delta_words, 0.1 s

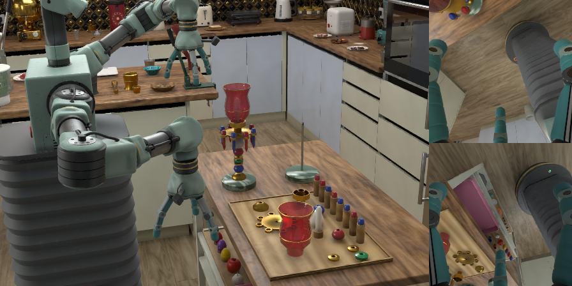R -88 674 1257, 0 100 0, -77 0 64, 142, tips 0 -82 147, 71 41 147, -71 41 147. L -95 435 1842, 0 100 0, 25 0 -97, 142, tips 0 82 147, 71 -41 147, -71 -41 147. Base. Camera 883, -1 34 94, 100 4 0

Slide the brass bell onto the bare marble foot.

R left 1 near 1 L left 1 near 1 tipaway 0 B502500506
